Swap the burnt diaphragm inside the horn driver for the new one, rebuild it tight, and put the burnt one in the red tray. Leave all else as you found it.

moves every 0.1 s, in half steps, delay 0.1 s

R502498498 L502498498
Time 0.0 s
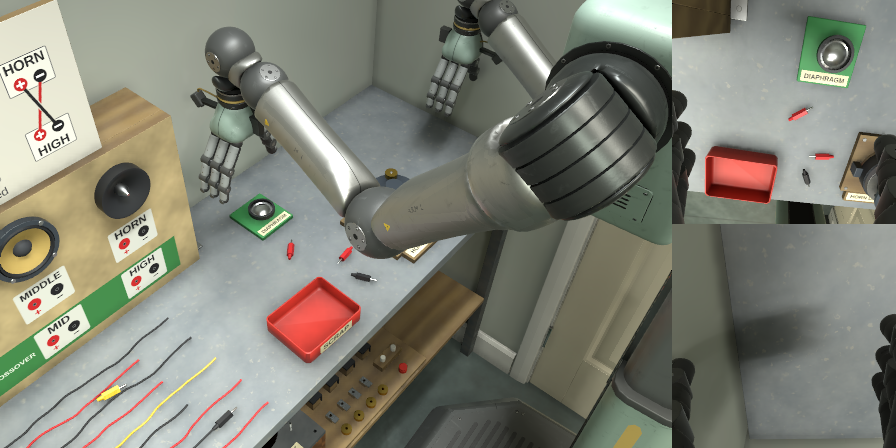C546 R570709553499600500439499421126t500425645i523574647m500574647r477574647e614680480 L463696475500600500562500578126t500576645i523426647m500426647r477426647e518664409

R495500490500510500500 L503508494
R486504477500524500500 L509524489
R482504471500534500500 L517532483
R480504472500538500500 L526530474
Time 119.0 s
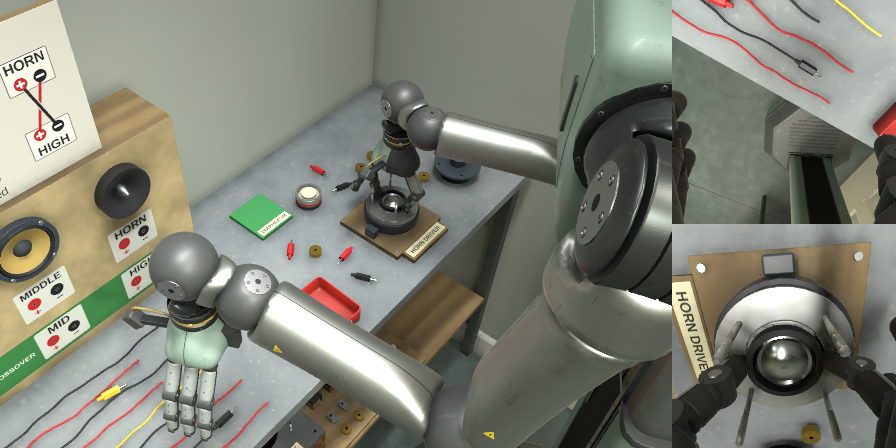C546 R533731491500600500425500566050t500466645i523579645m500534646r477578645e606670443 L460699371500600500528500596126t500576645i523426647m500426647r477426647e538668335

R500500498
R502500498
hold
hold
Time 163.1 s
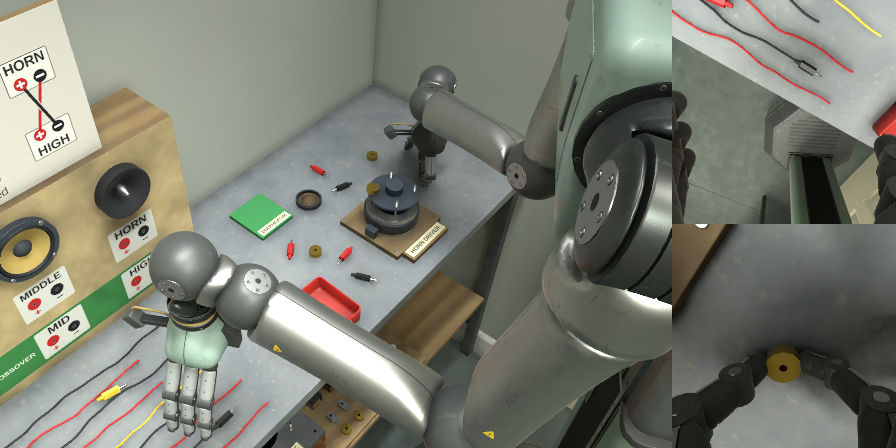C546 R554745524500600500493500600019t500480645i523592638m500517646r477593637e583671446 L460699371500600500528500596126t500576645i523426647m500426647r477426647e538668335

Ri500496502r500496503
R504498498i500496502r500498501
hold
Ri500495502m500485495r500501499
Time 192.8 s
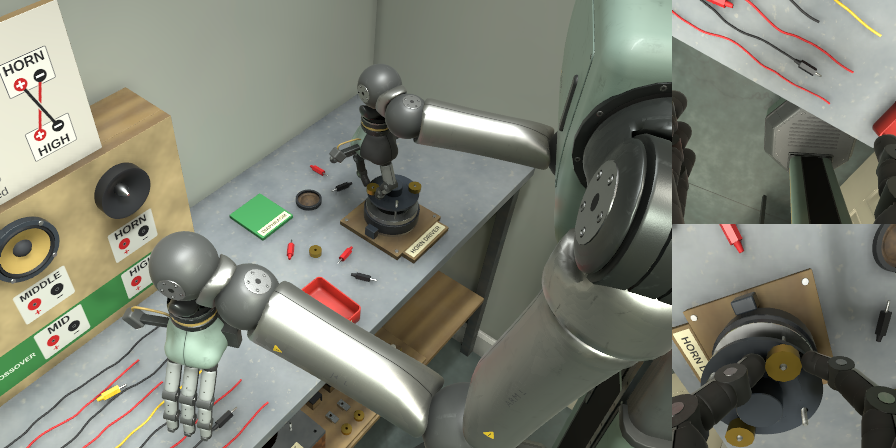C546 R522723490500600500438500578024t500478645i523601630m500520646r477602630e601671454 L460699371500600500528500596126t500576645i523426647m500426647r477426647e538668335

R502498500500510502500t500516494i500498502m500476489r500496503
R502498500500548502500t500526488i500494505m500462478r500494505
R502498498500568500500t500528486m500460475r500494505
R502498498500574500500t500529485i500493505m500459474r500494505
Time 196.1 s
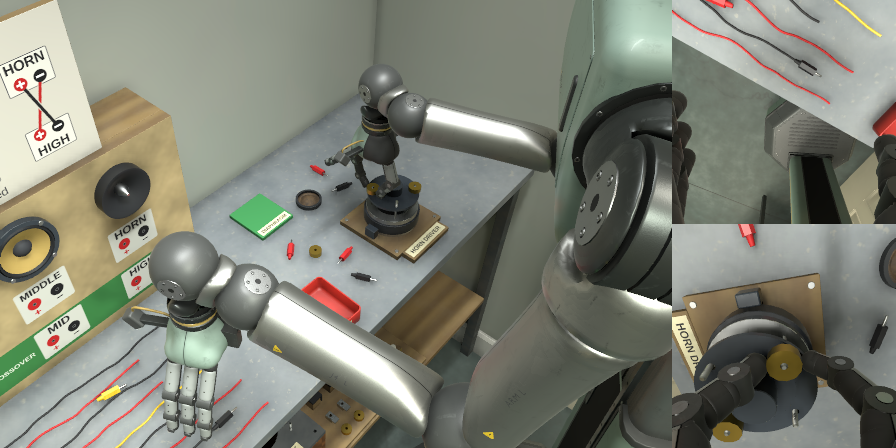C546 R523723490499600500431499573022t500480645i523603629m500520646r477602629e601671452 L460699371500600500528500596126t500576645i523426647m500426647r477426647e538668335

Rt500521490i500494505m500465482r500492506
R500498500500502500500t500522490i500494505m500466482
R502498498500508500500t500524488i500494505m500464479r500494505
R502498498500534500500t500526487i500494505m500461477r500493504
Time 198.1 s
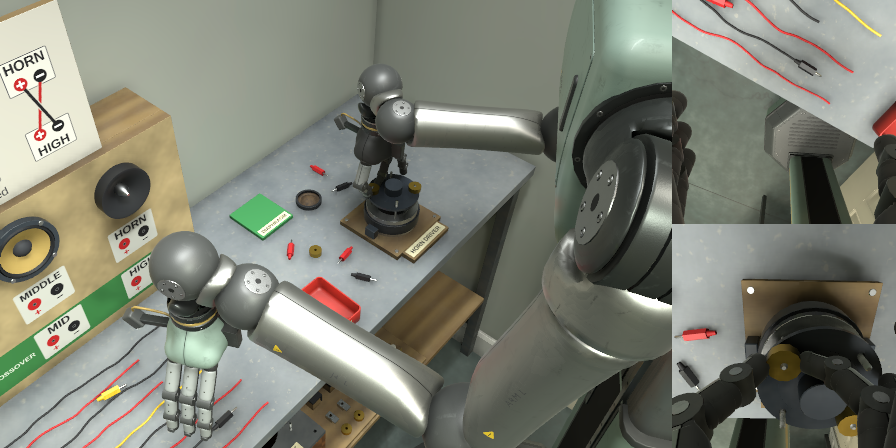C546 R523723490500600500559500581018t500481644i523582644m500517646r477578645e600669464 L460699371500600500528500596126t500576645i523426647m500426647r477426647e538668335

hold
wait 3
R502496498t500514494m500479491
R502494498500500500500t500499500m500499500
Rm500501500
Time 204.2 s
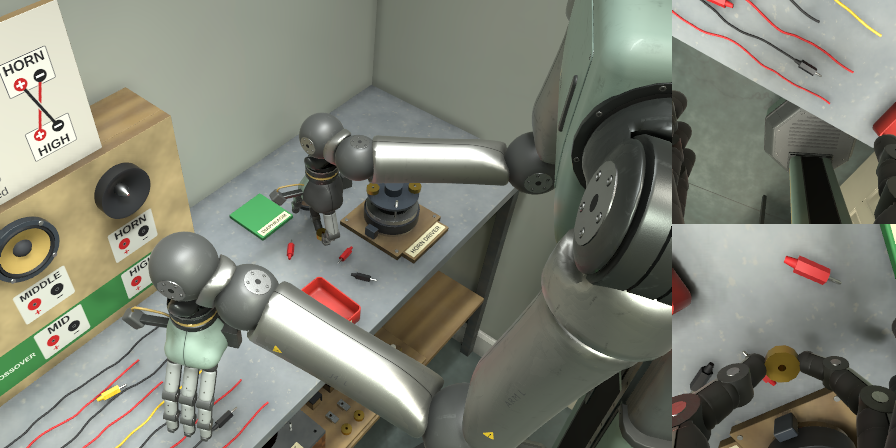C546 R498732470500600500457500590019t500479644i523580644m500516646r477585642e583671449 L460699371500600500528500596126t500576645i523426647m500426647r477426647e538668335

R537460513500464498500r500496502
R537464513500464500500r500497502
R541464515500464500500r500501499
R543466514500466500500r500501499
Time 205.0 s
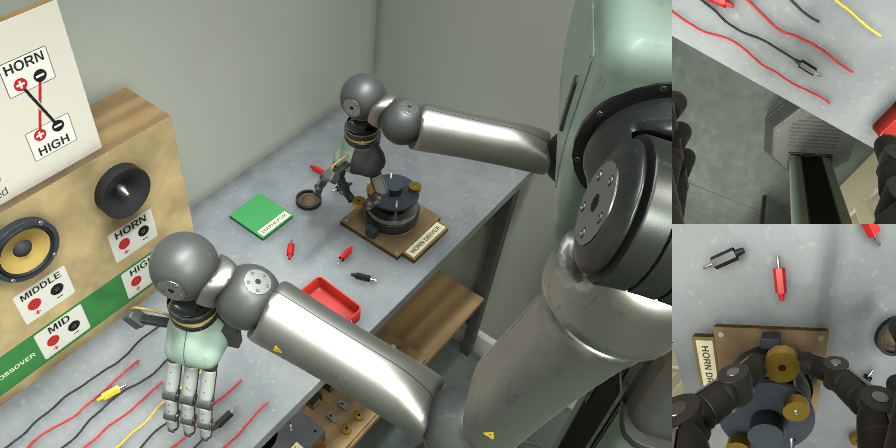C546 R517716477500600500414500551019t500479644i523578645m500516646r477582643e602671451 L460699371500600500528500596126t500576645i523426647m500426647r477426647e538668335

R547478514498464500500
R545482514500466498500m500485495r500497501
R543486514500466498500
R541492515500464500500
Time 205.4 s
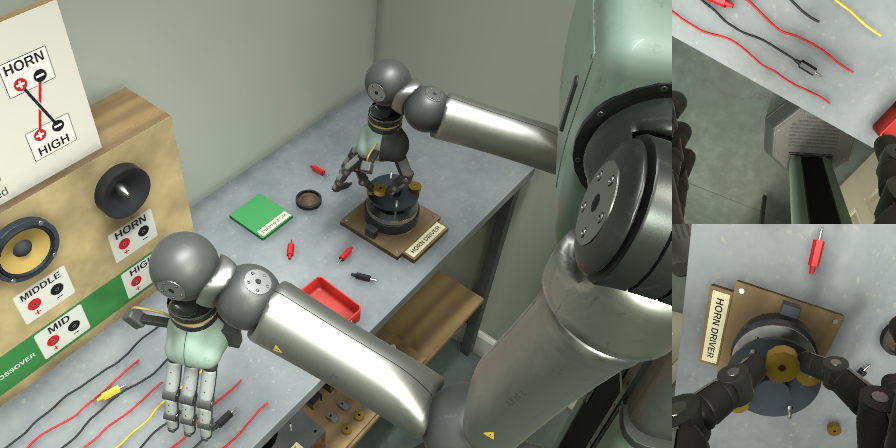C546 R527713481500600500403500526019t500479644i523578645m500516646r477579645e608670447 L460699371500600500528500596126t500576645i523426647m500426647r477426647e538668335

R535498511500464500500
R531504509500466500500
R521512506500470500500
R510518501502474498500
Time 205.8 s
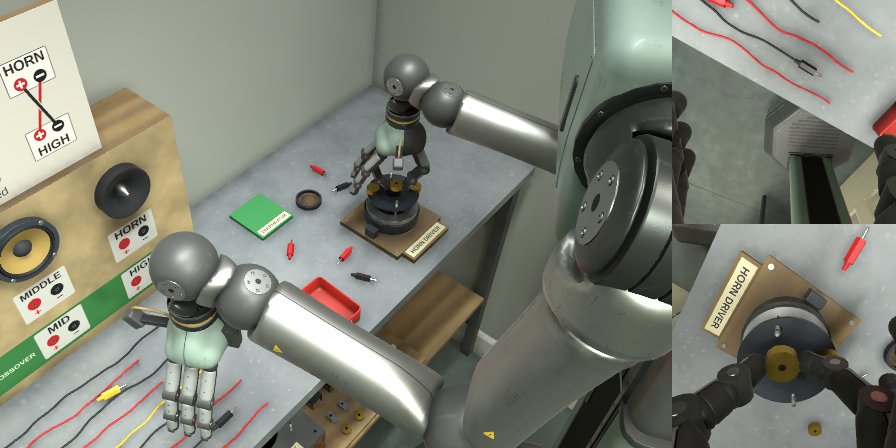C546 R533714483500600499400500500019t500479644i523578645m500516646r477578645e611669441 L460699371500600500528500596126t500576645i523426647m500426647r477426647e538668335

R504512500
R502502500500496500500
hold
hold
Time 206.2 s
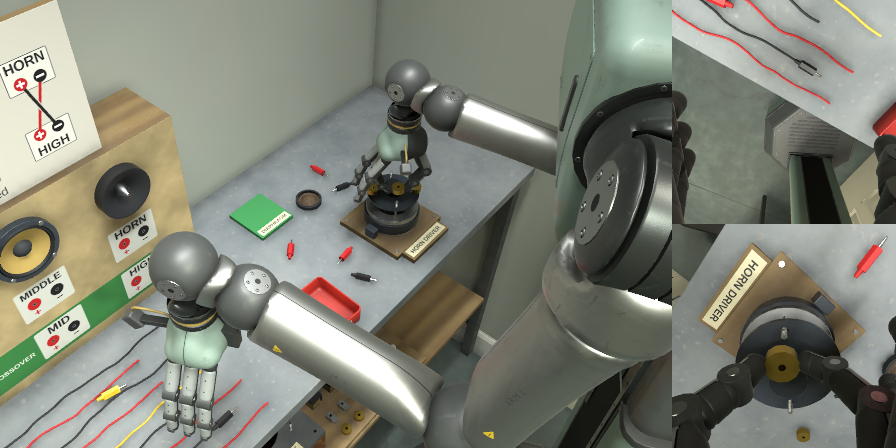C546 R534715483501600500400501494019t500479644i523578645m500516646r477578645e611669441 L460699371500600500528500596126t500576645i523426647m500426647r477426647e538668335

hold
R502502496
R501504492
R499504490500500502500
R499504490
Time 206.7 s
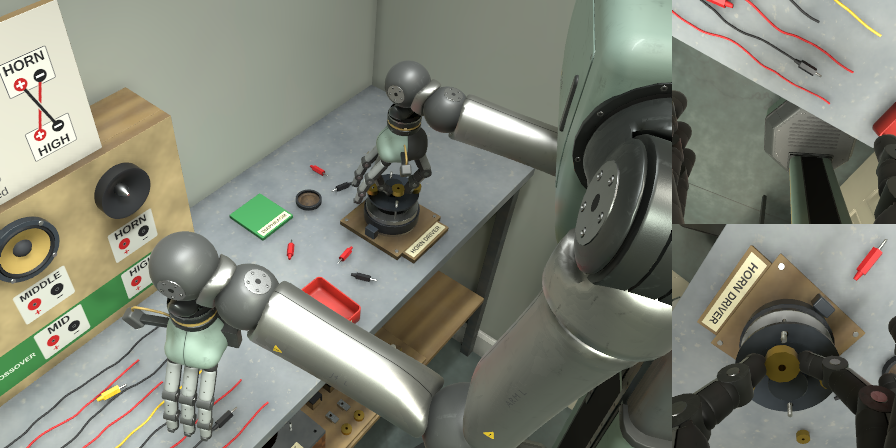C546 R534716482501600500400501494019t500479644i523578645m500516646r477578645e612669440 L460699371500600500528500596126t500576645i523426647m500426647r477426647e538668335

R501504490
R501506492
R502508496
R502508500
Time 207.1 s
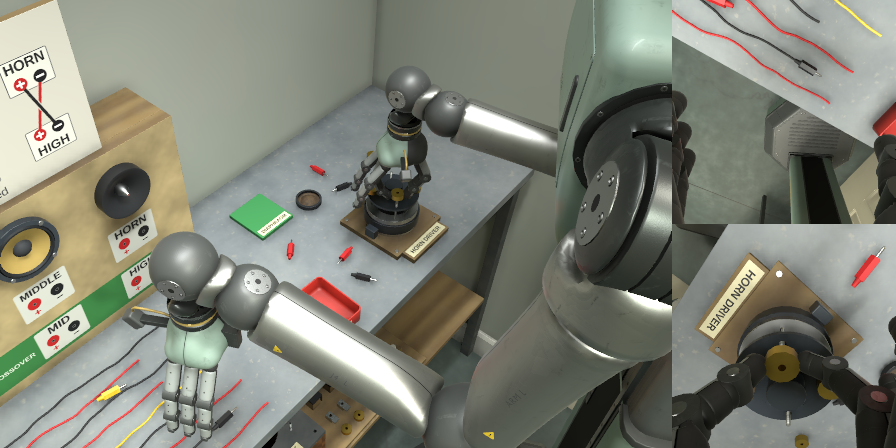C546 R533717480500600500400500494019t500479644i523578645m500516646r477578645e613669439 L460699371500600500528500596126t500576645i523426647m500426647r477426647e538668335

R502508500
R502508500
R502508500
R502508498
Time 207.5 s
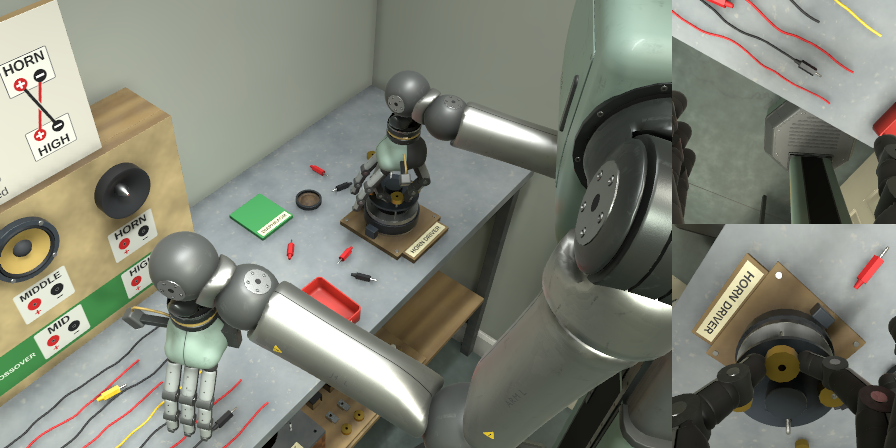C546 R533720480500600500400500494019t500479644i523578645m500516646r477578645e613669439 L460699371500600500528500596126t500576645i523426647m500426647r477426647e538668335

R500508498
R502508500
R502508500
hold
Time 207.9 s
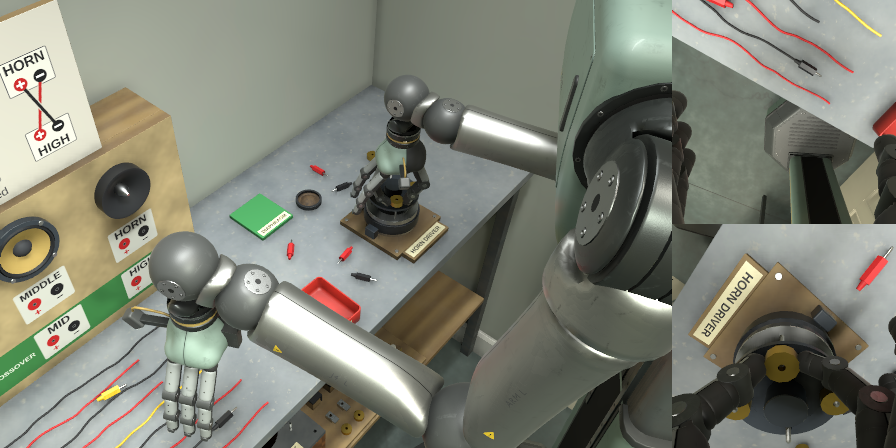C546 R533722480500600500400500494019t500479644i523578645m500516646r477578645e612669438 L460699371500600500528500596126t500576645i523426647m500426647r477426647e538668335

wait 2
Rt500506498m500492497
Rt500501500m500499500
Rt500499500m500501500
hold
Rt500499500m500501500
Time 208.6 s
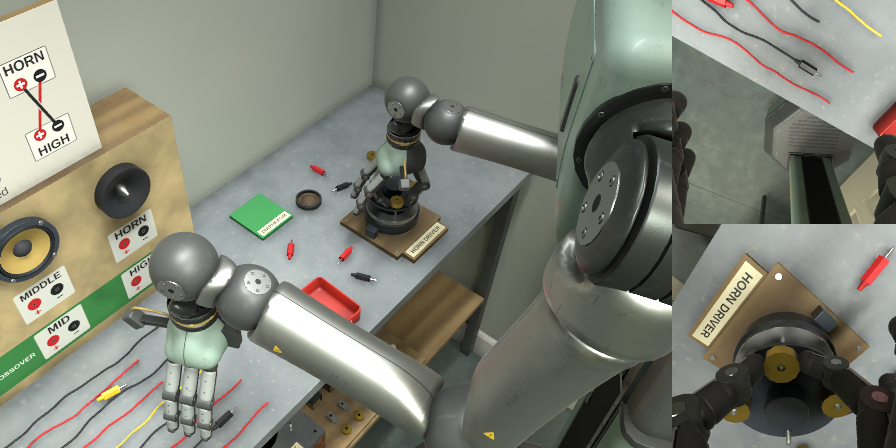C546 R533722480500600500400500494022t500478645i523578645m500517647r477578645e612669438 L460699370500600500528500596126t500576645i523426647m500426647r477426647e538668335

Rt500499500m500501500
Rt500496500m500504500
Rm500503500
hold
Rt500499500i500512493m500503500r500512494
R503498490t500501500i500514492m500503500r500514492
R506496473i500514492r500516490
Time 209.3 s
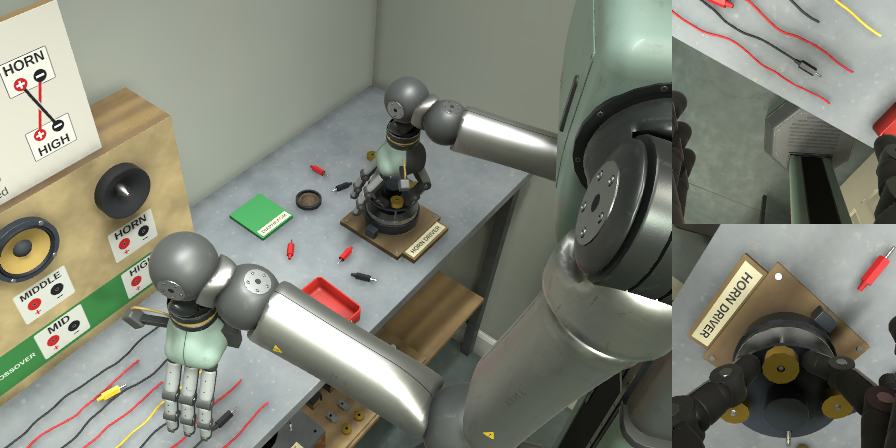C546 R533722480500600500400500494029t500474645i523580645m500521647r477580644e612669438 L460699371500600500528500596126t500576645i523426647m500426647r477426647e538668335

R517496468i500513491r500513491
R534496479i500511491r500510493
R537498511i500509493r500507495
R519498557r500505496
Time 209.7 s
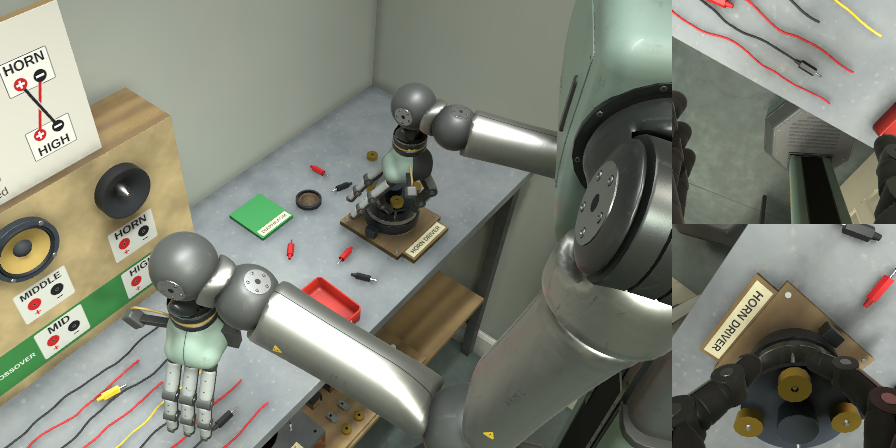C546 R538722476500600500400500494031t500475645i523598633m500523647r477598633e619667435 L460699371500600500528500596126t500576645i523426647m500426647r477426647e538668335

R482500570
R443500557m500491498
R434502500m500489498
R469500442m500497499
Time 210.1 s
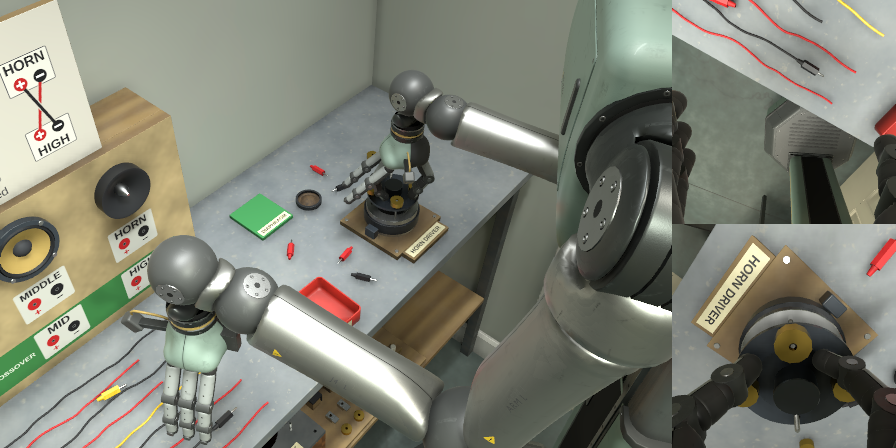C546 R533722485500600500400500493033t500475645i523602629m500526647r477602630e609670438 L460699370500600500527500596126t500576645i523426647m500426647r477426647e538668335

R516498424m500499500
R557496441t500510498
R566496500t500508499
R535498557t500503499
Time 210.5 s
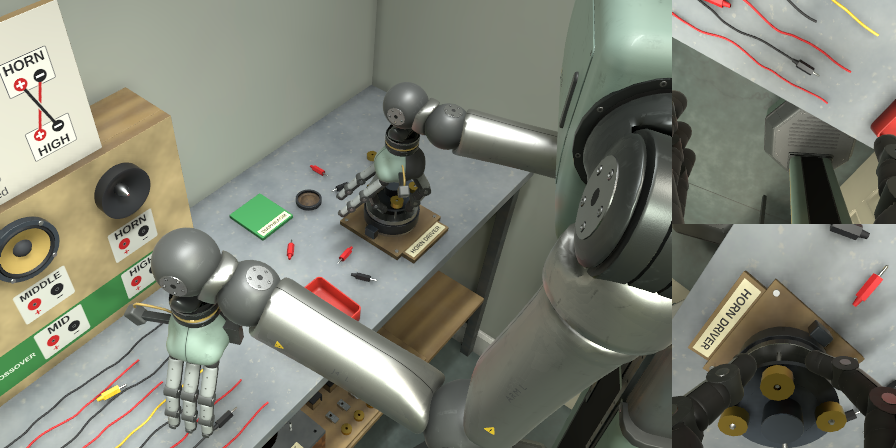C546 R535722475500600500400500494033t500472645i523602629m500523646r477602630e617668439 L460699371500600500528500596126t500576645i523426647m500426647r477426647e538668335

R488500573t500501500
R443502559
R436502501t500499500m500490498
R469498442m500497499
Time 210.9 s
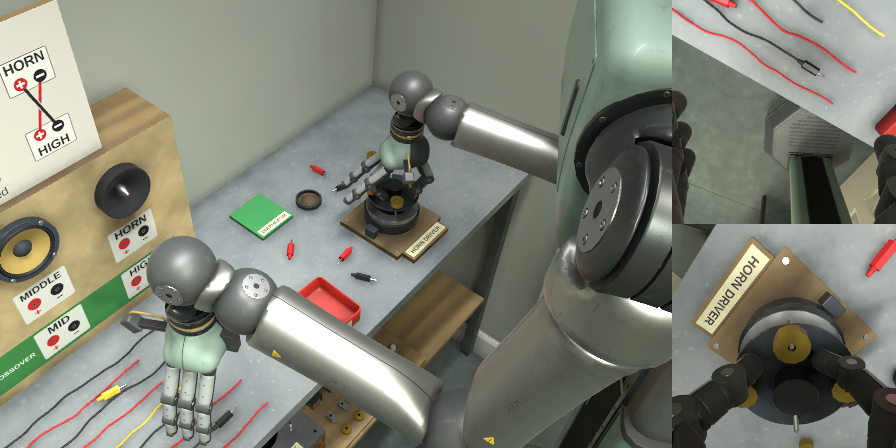C546 R532722485500600500400500493033t500475645i523602629m500526647r477602630e609670438 L460699370500600500527500596126t500576645i523426647m500426647r477426647e538668335

R518498424m500499500e549490504
R557498439t500509499
R564496501t500508499
R537498557t500503500
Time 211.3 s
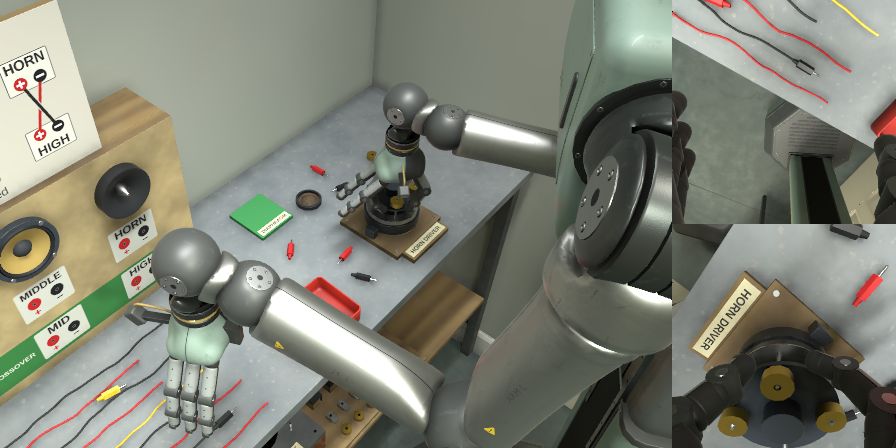C546 R535722475500600500400500494033t500472645i523602629m500523646r477602630e617668440 L460699371500600500528500596126t500576645i523426647m500426647r477426647e538669335

R488500573
R445502557
R436502497m500490498
R467498441m500497500
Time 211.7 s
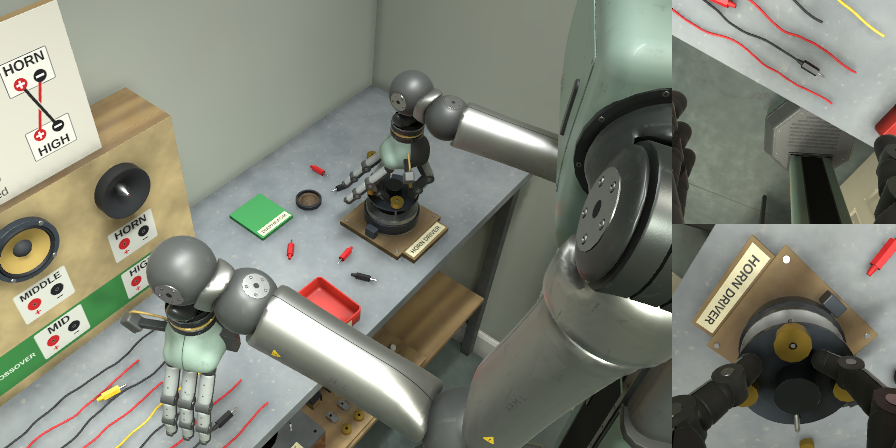C546 R533722485500600500400500494033t500475645i523602629m500526647r477602630e609670439 L460699370500600500527500596126t500576645i523426647m500426647r477426647e538668335

R518496424
R557496441t500509498m500501500
R566496500t500508498
R535500559t500503499
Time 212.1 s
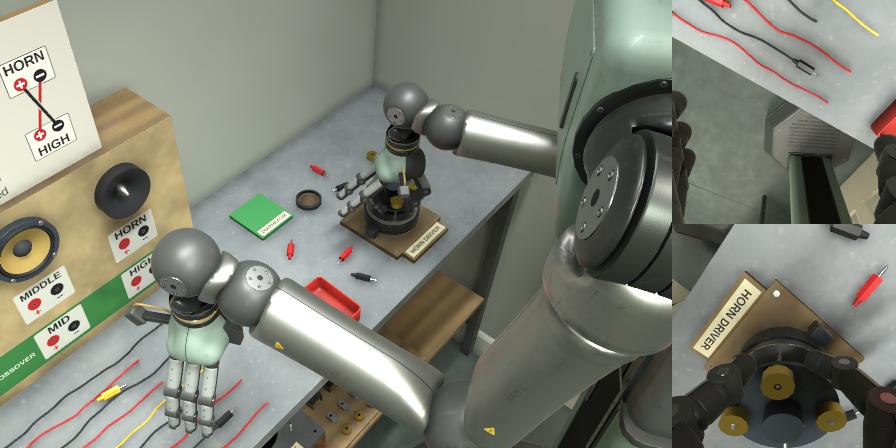C546 R535722475500600500400500494033t500472646i523602629m500523647r477602630e617668439 L460699371500600500528500596126t500576645i523426647m500426647r477426647e538669335

R486500573t500501500
R443500559m500493499
R436502499m500490498
R467500443m500497500
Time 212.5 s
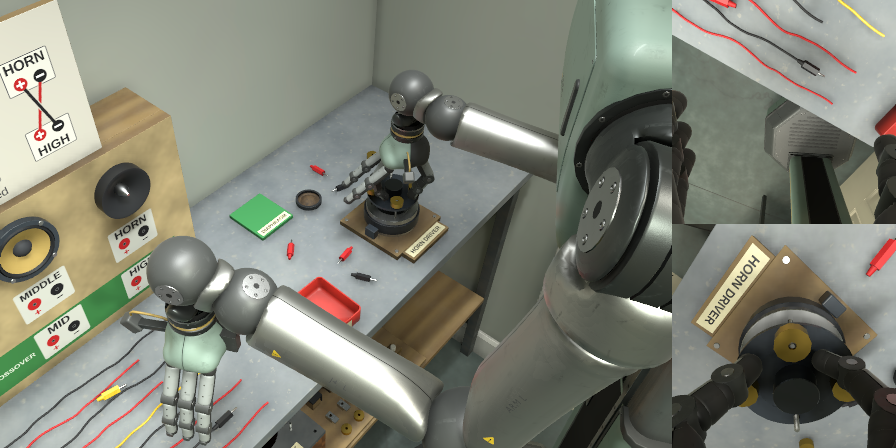C546 R533722485500600500400500493033t500475645i523602629m500526647r477602630e609670438 L460699370500600500527500596126t500576645i523426647m500426647r477426647e538668335

R518498422
R559496437t500509498
R566494500
R535498559t500503500
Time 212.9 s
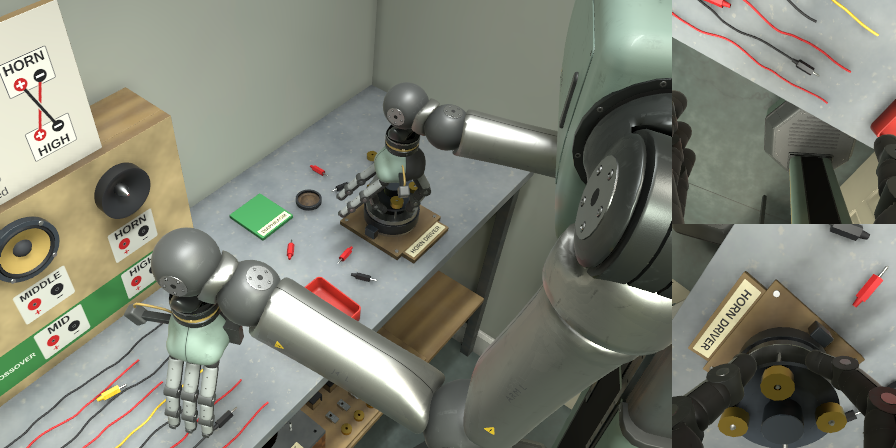C546 R535722475500600500400500494033t500472645i523602629m500523647r477602630e617668439 L460699371500600500528500596126t500576645i523426647m500426647r477426647e538669335

R486502573
R443502559
R436502499m500490498
R467498441m500497499
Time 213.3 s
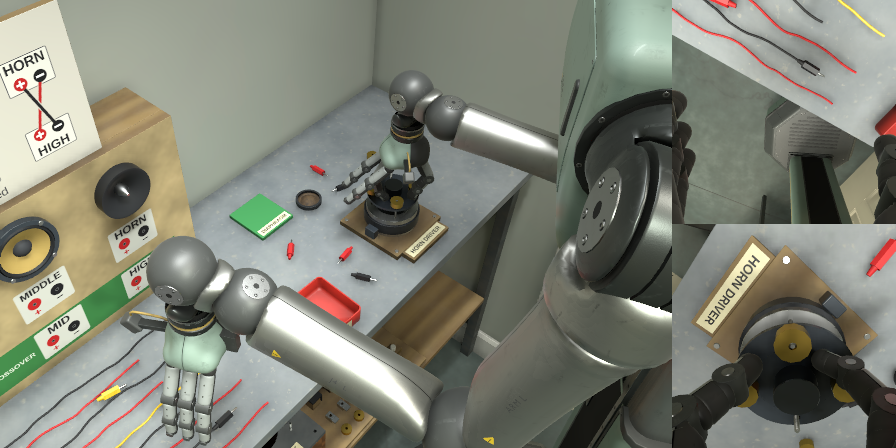C546 R533722485500600500400500493033t500475645i523602630m500526647r477602630e609670438 L460699370500600500527500596126t500576645i523426647m500426647r477426647e538668335

R518496422t500501499
R557496441t500509498m500501500
R564496501t500508498e541486464
R535500557t500503499e486502477
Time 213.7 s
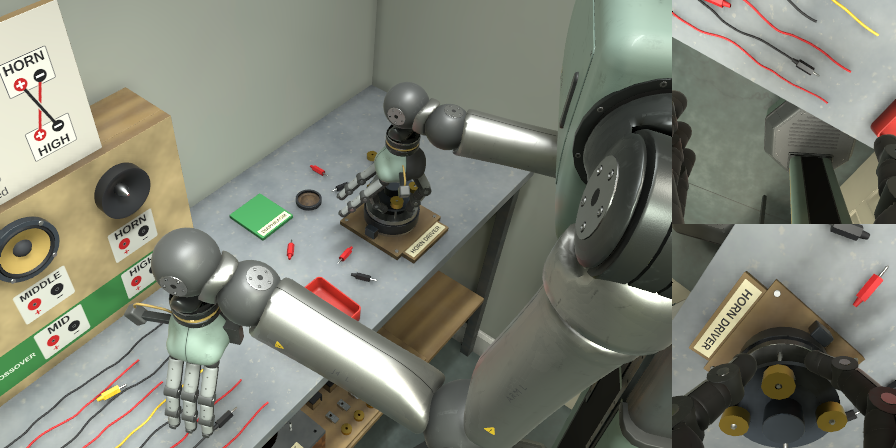C546 R535722475500600500400500494032t500472645i523602629m500523646r477602630e617668439 L460699371500600500528500596126t500576645i523426647m500426647r477426647e538669335

R486502573t500501500e449514508
R443502557m500492499e440518545
R438502499m500491498
R469498440m500497499
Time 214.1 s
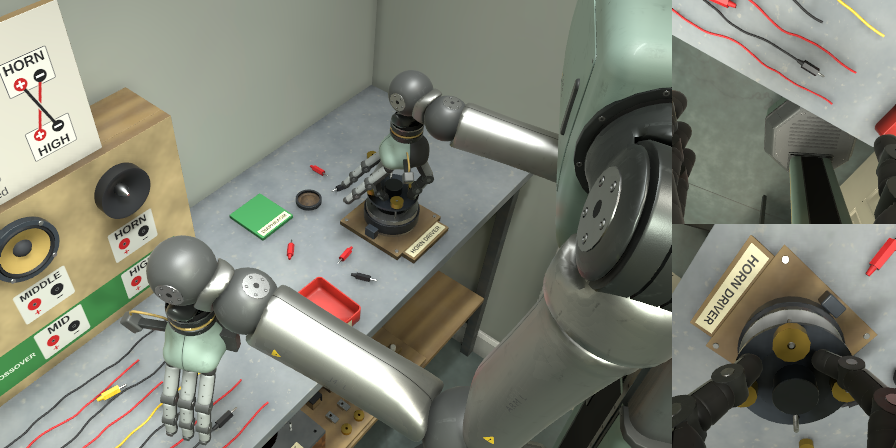C546 R532722485500600500400500493033t500475645i523602630m500526647r477602630e609670439 L460699370500600500527500596126t500576645i523426647m500426647r477426647e538668335

R508496423m500499500
R527496443t500509498
R531496485t500510498
R518500502t500504499
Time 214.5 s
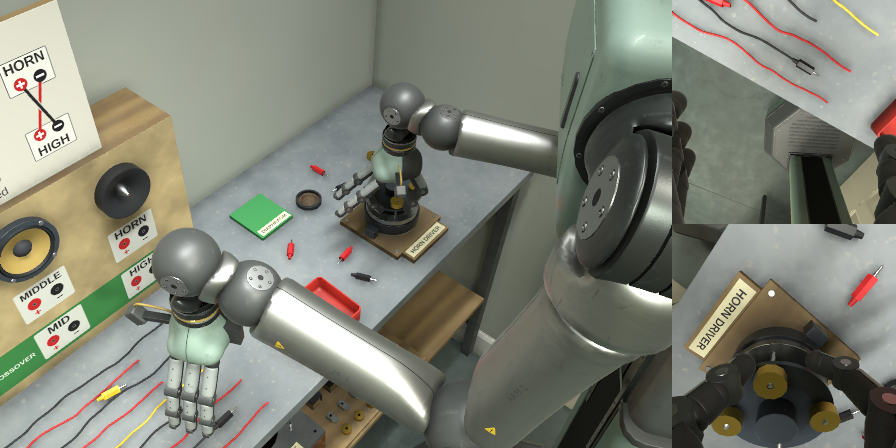C546 R532722475500600500400500494034t500472646i523602630m500523646r477602630e615668442 L461698371500600500528500596126t500576645i523426647m500426647r477426647e538668335

R506500503t500501500
hold
hold
hold
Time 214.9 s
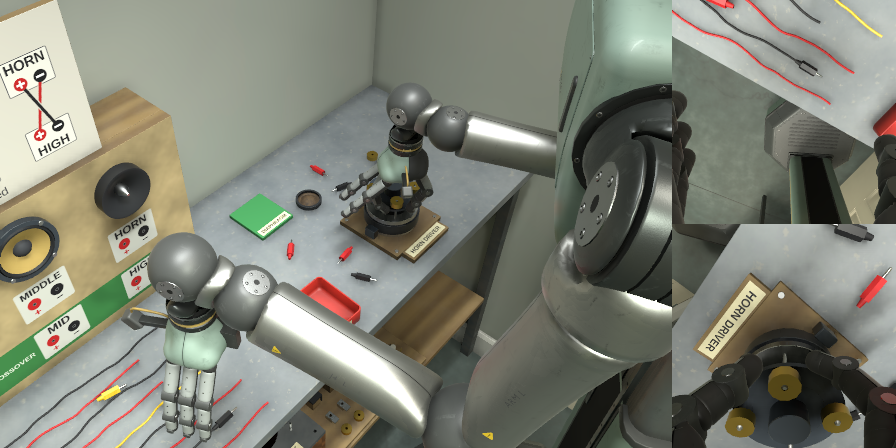C546 R534722476500600500400500494030t500475645i523602630m500523647r477602630e616668440 L460699371500600500527500596126t500576645i523426647m500426647r477426647e538668335

hold
hold
R502500498
hold
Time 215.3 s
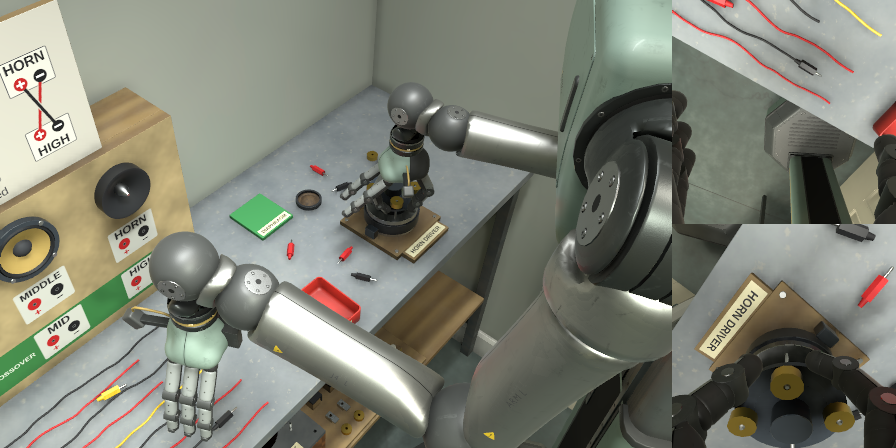C546 R534722476500600500400500494030t500475645i523602630m500523647r477602630e616668440 L460699370500600500528500596126t500576645i523426647m500426647r477426647e538668335

hold
hold
R522498498
R538498503
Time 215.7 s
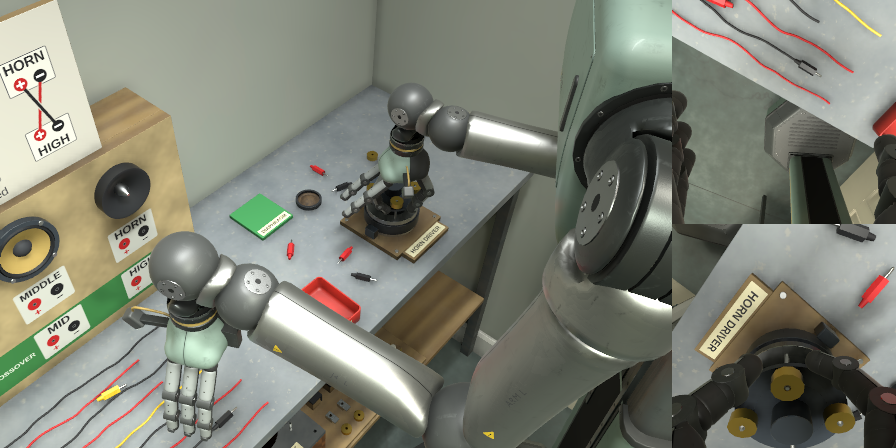C546 R535722476500600500400500494030t500475645i523602629m500523647r477602630e616668440 L460699371500600500528500596126t500576645i523426647m500426647r477426647e538668335

R527498538
R500498570
R455498566
R430502528m500487498
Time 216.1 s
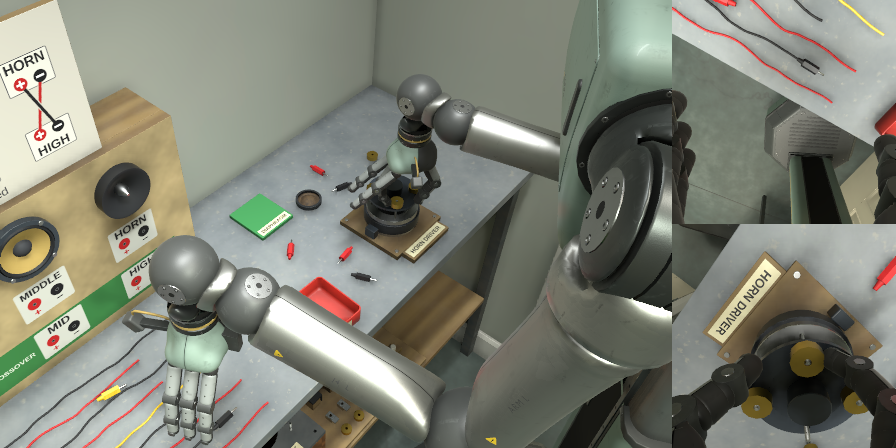C546 R535722484500600500400500493035t500475645i523602630m500528647r477602630e611669438 L460699369500600500527500596126t500576645i523426647m500426647r477426647e538668335

R449500466m500494499
R496498426m500498500
R544498428
R570496474t500511498m500501500
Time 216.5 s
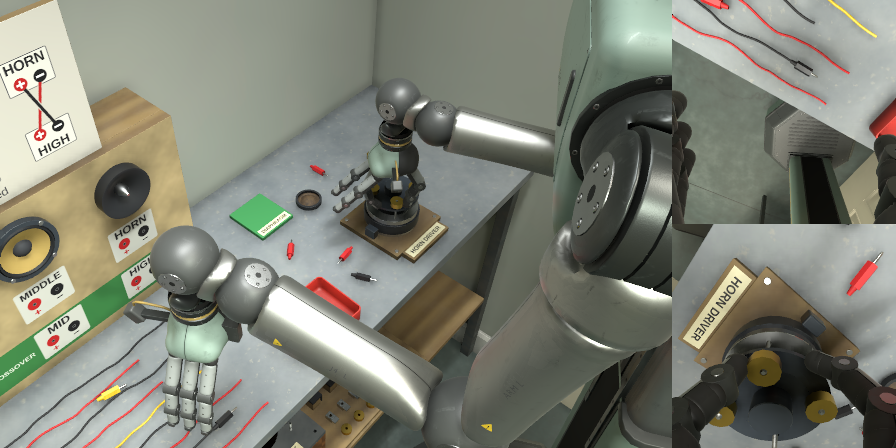C546 R531722477500600500400500493036t500468646i523602629m500523647r477602630e612669442 L460699372500600500528500596126t500576645i523426647m500426647r477426647e538668336

R551498536t500505499
R510500575t500502500
R461500565
R442502527m500488498
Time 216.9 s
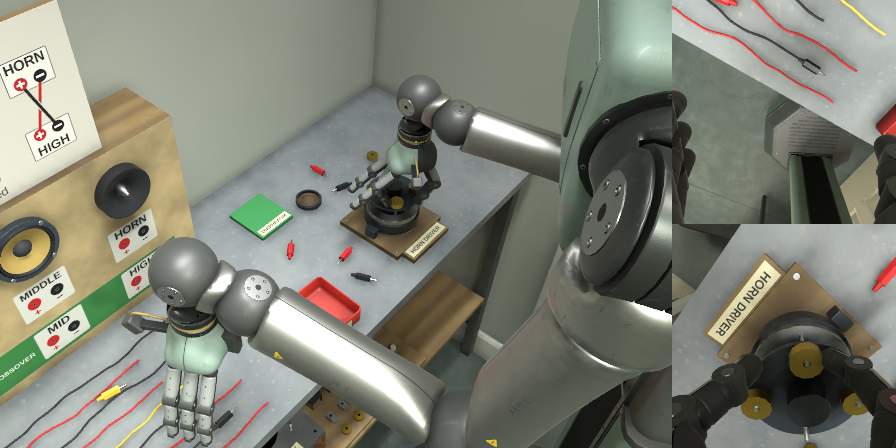C546 R537721483499600500400499493038t500475645i523602630m500532648r477602630e614668435 L460699369500600500527500596126t500576645i523426647m500426647r477426647e538668335

R457500467m500494499
R496498432m500498500
R533496439t500504499
R552496480t500507498e544486478
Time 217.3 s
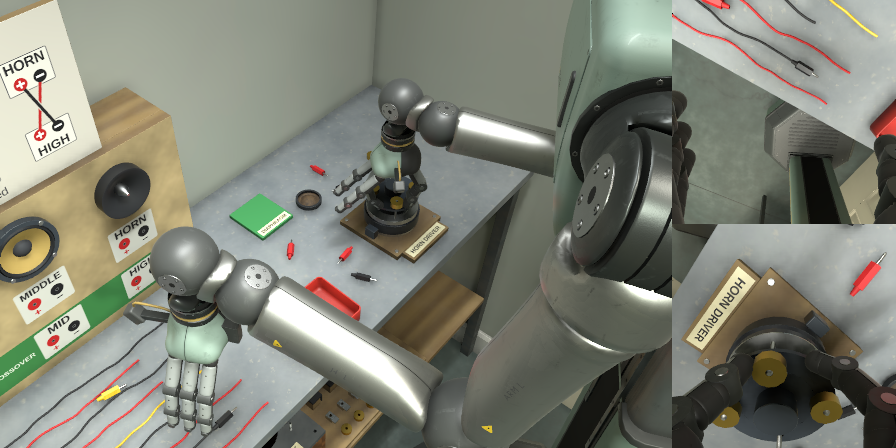C546 R532722477500600500400500494034t500471646i523602630m500523647r477602630e613669442 L460699372500600500528500596126t500576645i523426647m500426647r477426647e538668335

R537498533t500503499
R504500566t500501500
R469500555m500496499
R451502518m500492498
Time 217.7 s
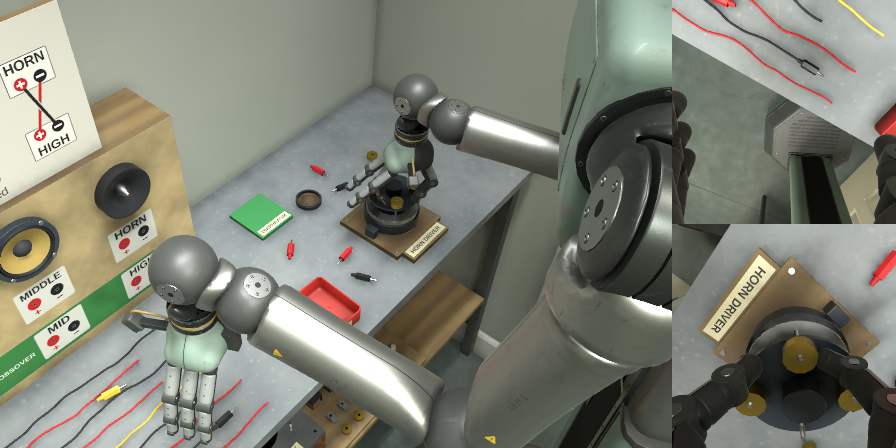C546 R536722483500600500400500494035t500475645i523602630m500528648r477602630e614668438 L460699370500600500527500596126t500576645i523426647m500426647r477426647e538668335

R465500465m500497499
R498498432
R533496441t500504499
R553496482t500507498
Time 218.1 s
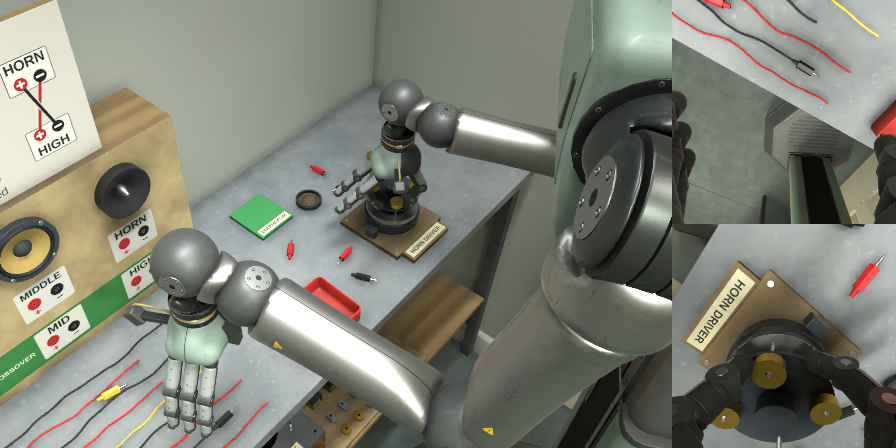C546 R532722477500600500400500494034t500471646i523602630m500523646r477602630e613669442 L460699371500600500528500596126t500576645i523426647m500426647r477426647e538668335

R537498533t500503499
R506500566
R470500555
R451500518m500492498
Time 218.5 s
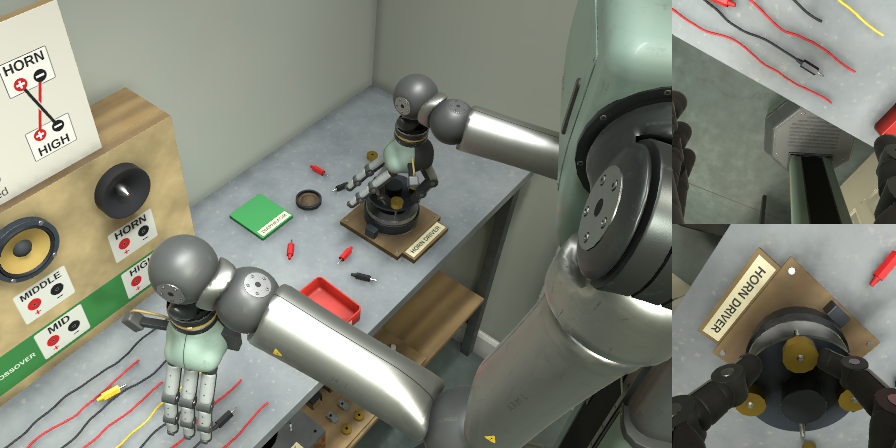C546 R536722483500600500400500494035t500475645i523602630m500528647r477602630e614668438 L460699370500600500527500596126t500576645i523426647m500426647r477426647e538668335

R465498465m500497499
R496498432m500499500
R531498441
R553498483t500507499
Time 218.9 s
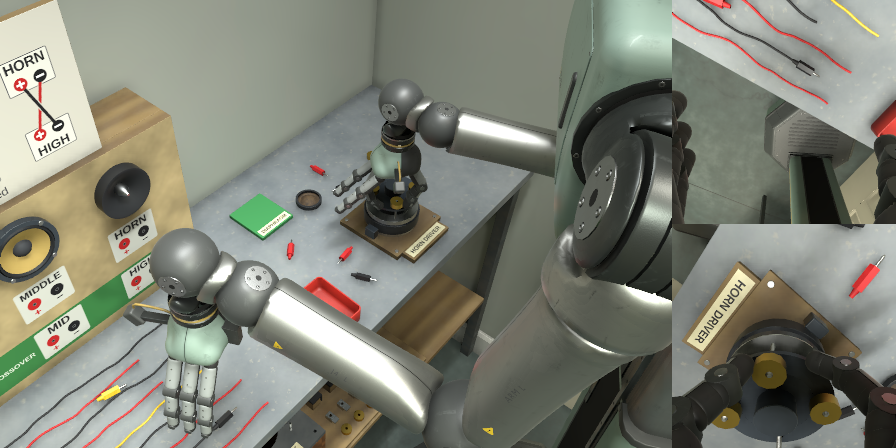C546 R531722477500600500400500494034t500471645i523602630m500523646r477602630e613669442 L460699371500600500528500596126t500576645i523426647m500426647r477426647e538668335

R539498535t500503499
R506498566t500501500
R471500557
R451502516m500492498
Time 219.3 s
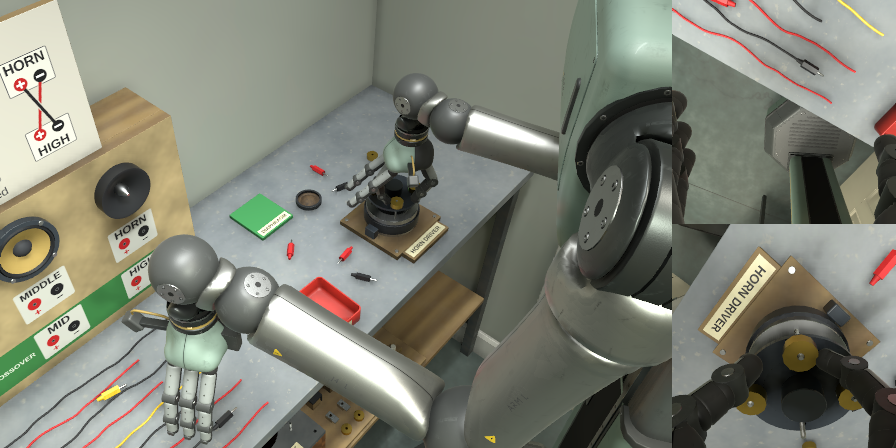C546 R536722484500600500400500494035t500475645i523602630m500528647r477602630e614668437 L460699370500600500527500596126t500576645i523426647m500426647r477426647e538668335

R465500465m500497499
R498498434m500499500
R533496441
R553496482t500507499
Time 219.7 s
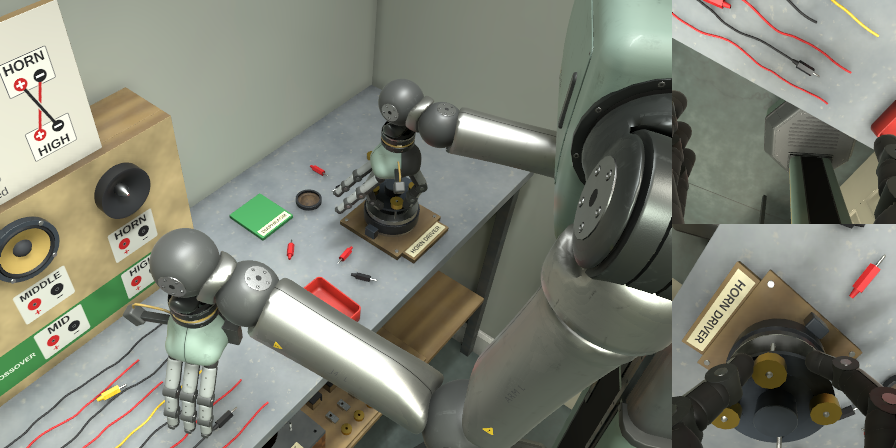C546 R532722477500600500400500494034t500471646i523602630m500523646r477602630e613669442 L460699371500600500528500596126t500576645i523426647m500426647r477426647e538668335

R537498533t500503499
R506500568
R469500559
R451502516m500492498
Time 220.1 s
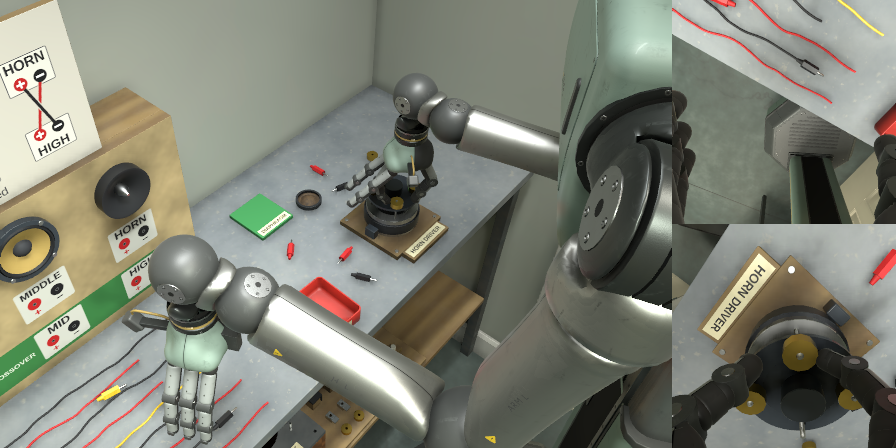C546 R536722484500600500400500494034t500475645i523602630m500527647r477602630e614668437 L460699370500600500527500596126t500576645i523426647m500426647r477426647e538668335

R465498465t500499500
R496498432m500499500e530494518
R519498436e538492501
R526496470t500508499
